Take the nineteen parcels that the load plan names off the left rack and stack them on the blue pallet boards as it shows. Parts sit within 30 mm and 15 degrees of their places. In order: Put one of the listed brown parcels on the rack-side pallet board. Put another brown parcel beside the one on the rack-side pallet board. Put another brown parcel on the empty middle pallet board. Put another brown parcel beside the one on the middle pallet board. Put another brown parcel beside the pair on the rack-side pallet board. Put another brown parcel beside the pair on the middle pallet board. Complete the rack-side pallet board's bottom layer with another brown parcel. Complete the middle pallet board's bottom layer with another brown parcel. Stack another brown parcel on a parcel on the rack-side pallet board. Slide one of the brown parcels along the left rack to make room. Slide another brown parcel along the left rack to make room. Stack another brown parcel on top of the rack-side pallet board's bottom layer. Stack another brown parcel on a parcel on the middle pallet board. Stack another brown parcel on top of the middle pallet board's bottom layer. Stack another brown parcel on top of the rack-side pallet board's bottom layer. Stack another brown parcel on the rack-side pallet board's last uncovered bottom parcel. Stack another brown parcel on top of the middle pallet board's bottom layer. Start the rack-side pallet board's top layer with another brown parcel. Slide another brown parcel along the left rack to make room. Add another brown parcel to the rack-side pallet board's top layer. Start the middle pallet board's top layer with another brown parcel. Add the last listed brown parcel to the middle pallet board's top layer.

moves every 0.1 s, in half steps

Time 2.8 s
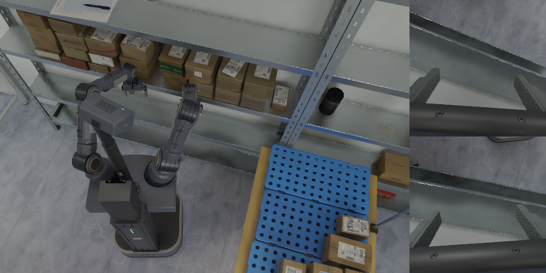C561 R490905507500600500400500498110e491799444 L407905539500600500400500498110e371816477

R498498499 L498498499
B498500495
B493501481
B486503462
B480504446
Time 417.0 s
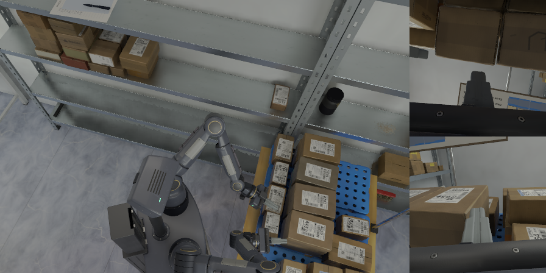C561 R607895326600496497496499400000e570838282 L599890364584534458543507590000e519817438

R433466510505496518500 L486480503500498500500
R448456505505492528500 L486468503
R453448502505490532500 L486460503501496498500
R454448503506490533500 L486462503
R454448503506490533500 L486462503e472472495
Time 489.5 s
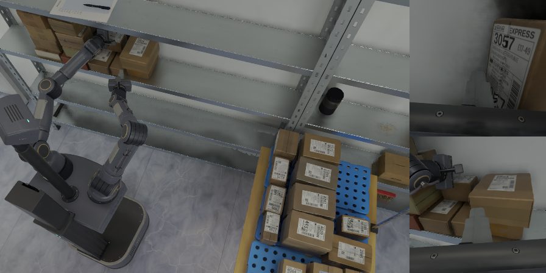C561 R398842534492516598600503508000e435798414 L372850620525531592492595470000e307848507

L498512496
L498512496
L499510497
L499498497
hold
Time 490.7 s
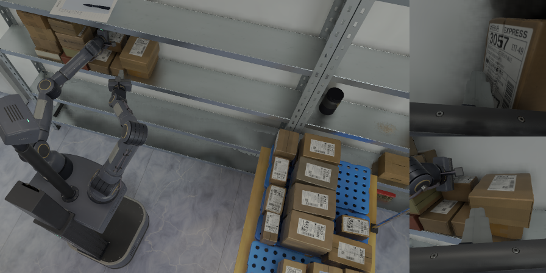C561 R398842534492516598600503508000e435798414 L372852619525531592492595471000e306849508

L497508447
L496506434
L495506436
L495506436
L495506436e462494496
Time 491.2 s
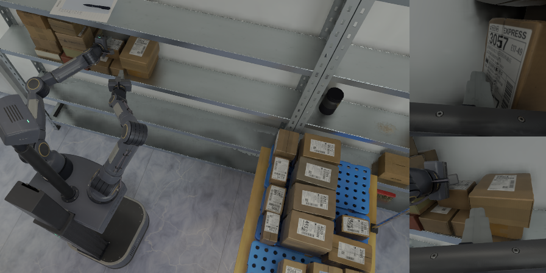C561 R398842534492516598600503508000e436798414 L371852605525530592492595471000e293845507

L496506434e463498494
L497506437
L497506437
L496506434
L495506433
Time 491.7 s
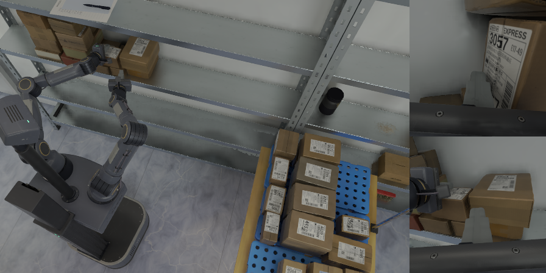C561 R398842534492516598600503508000e435798414 L370852588525530592492595471000e284843504

L496504439
L497492462e491492496
L500480483
L501478496
hold
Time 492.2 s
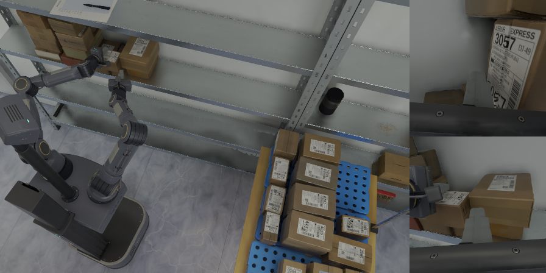C561 R398842534492516598600503508000e436798414 L370849581525531592492595470000e281840503

hold
hold
R502504501 L489496488505506511500
R503510507497502501500 L479496478509512523500
R504518512 L466494465516518537500
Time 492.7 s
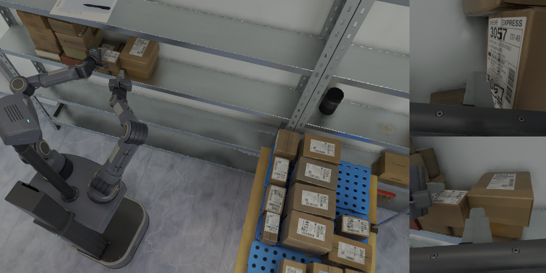C561 R399843535493517598600503507000e436798415 L367849579527530592480595474000e278837501

R504522515494504501500 L457492456519522547500e444462464
R508526517494504501500 L453494451520526552500e438456455
R505524518494504501500 L453494451519526554500e441450448
R508526517494504501500 L453494451520526555500e446444441
R503526517494504501500 L456496455520526552500e453446438
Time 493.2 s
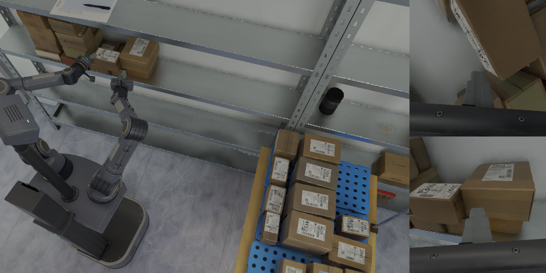C561 R400850540496522598600505503000e435801421 L355848567534528590436577500000e263825489

R495526521494506501500 L458508466519526554500e462454442
R485530526493506503500 L463522480519526554500
R470532530492506502500 L470536494519526554500
R466532532490508500500 L475544505520526552500
R462532534490508500500 L475548507520526552500
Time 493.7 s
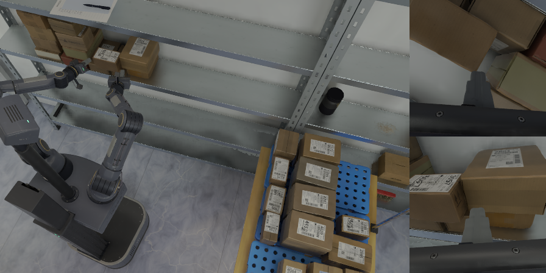C561 R394858548501529596600506497000e429803431 L347856565541530586412537529000e257817478

R463530533492508502500 L477548506518526551500e495498494
R469526525493506503500 L481538504517522543500e495500497
R479518517494504501500 L484528501513516531500e498500499
R490508508 L493514500506508516500e503498499
Le503498502
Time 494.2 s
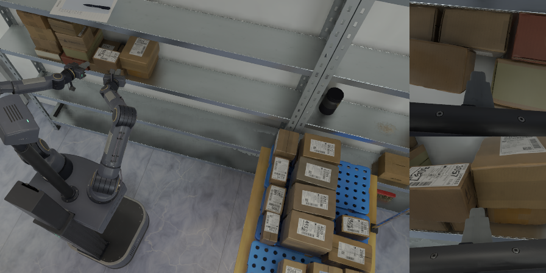C561 R388864554504533594600506493000e421806439 L343864566544533583411507544000e256816477

hold
hold
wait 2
L502498497502500501500
hold
hold
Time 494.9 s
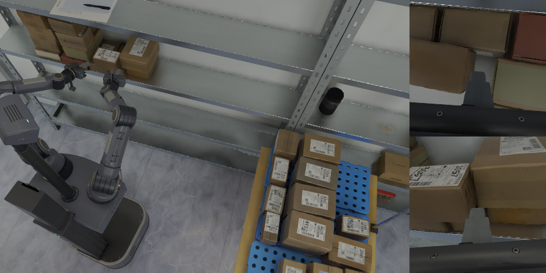C561 R388864554504533594600506493000e421806439 L343864566544533584411507544000e256816477

hold
R509498516 L509498516
R515498535 L516498537
R514500546 L521498551
R506498541 L523498545e527514531
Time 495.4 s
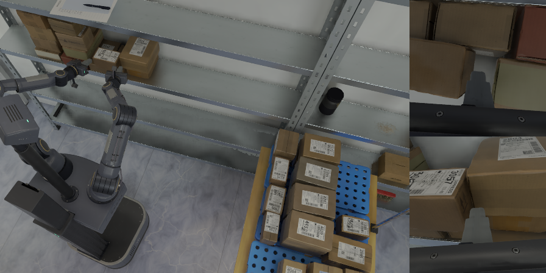C561 R390864560505533594600506493000e420808443 L346864573544533584411507544000e260817481

R492496526 L523496523e520512524
R482496512 L523496501e516508516
R479498503 L521496490500500500500e512502511
R483498500500502500500 L518498491
R484498501 L517498492
